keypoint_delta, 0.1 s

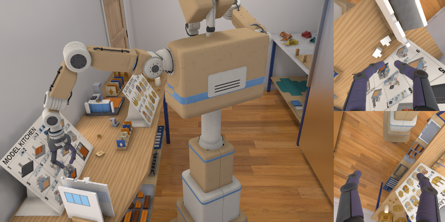R 127 561 1567, 0 100 0, -91 0 -41, 126, tips 0 -74 146, 0 74 147. L -490 744 919, 0 100 0, -72 0 -69, 21, tips 0 19 146, 0 -18 147. Base. Camera 959, -3 49 87, 100 7 0

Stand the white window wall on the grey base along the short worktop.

R500500500i500500500 L515493474500500493501500505t500500500i500500500 B500500500
